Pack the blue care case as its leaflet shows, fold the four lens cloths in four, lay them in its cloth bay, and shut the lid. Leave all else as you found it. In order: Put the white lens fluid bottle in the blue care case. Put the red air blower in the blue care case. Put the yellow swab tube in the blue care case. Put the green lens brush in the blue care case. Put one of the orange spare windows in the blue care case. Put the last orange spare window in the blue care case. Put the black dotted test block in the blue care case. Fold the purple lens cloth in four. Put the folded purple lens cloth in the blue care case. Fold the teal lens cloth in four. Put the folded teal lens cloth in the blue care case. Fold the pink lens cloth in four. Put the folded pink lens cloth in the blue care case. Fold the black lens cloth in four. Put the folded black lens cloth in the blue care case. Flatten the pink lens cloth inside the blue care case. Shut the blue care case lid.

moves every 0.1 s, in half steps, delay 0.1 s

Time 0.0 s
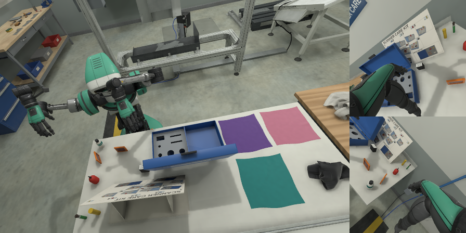C552 R299664381500600500542500409096t515488623i521606624m504606625r487607622l472604602e238677430 L414671379499600501459499591096t515512623i521394624m504394625r487393622l472396602e447661464

hold
R500494503 L498494501
R498484504e498484510 L498484504e501502492
R497472505499500498500e494466518 L497468505499500498500e498496489
R497458505e490450525 L498456507497500500500e495482491
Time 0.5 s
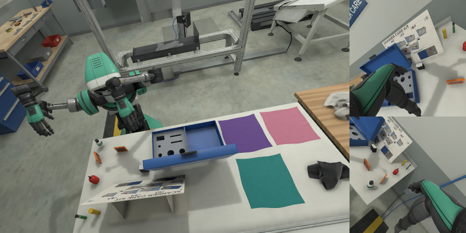C552 R299661381500600500542500409096t515488623i521606624m504606625r487607622l472604602e237674432 L414668379500600500459500591096t515512623i521394624m504394625r487393622l472396602e446661462

R498452507497500500500e491440526 L497448505e490472495
R498444504e494430526 L500444503e486468493
R500444500e495428525 L500444500e483464496
R499448498e495430525 L500448500e484462500
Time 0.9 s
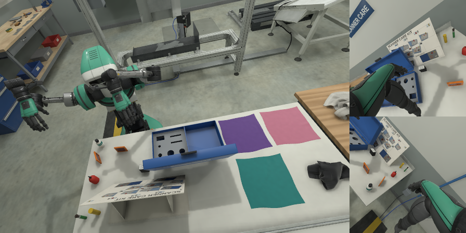C552 R298650382500600499542499409096t515488623i521606624m504606625r487607622l472604602e236660437 L413656380500600500459500591096t515512623i521394624m504394625r487393622l472396602e443654461

R500458500e494440521 L500458500e490462503
R500460500e493444519 L500460500e490464503
R500456500e494442518 L500458500e488462505
R500454500e496438520 L500456500e487462503
